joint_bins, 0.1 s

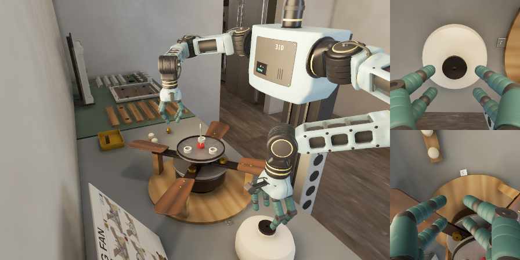R joints 75 58 -83 116 -99 88 70, 423 -211 203, -1 1 -100, -97 23 1, 22, tips 19 -19 131, 19 19 131, -19 19 131, -19 -19 131. L joints 66 82 -91 125 -107 71 -46, 352 322 126, 0 0 -100, -1 -100 0, 54, tips 19 35 131, 19 -35 131, -19 -35 131, -19 35 131. Torso joints 802. Base. Camera 744 684 631, -38 -80 -46, -90 43 -1

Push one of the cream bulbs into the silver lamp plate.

124 136 126 120 127 121 87 50 128 128 128 128 128 128 128 128 128 128 128 128 128 128 128 128 128 128 128 122 128 128 128 128 128 128 128 128 128 128 128 128 128 128 128 128
